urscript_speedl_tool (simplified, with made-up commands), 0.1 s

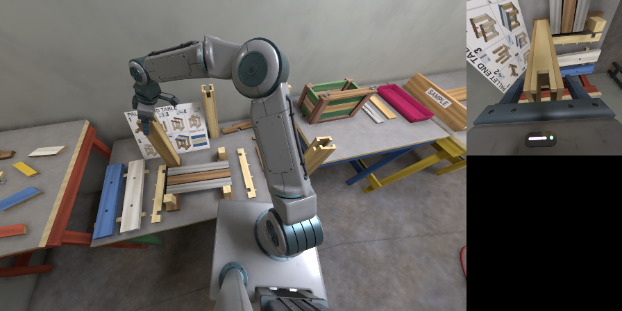R -342 462 441, -39 92 -6, 15 0 -99, 85. Base. Camera 818, 0 85 53, 100 0 0

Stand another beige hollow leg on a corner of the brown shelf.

speedl(in_tool([-0.003, 0.000, -0.008, 0.00, 0.00, 0.00]), a=5)
rq_move(58)
set_base([0.000, 0.000, 0.00])
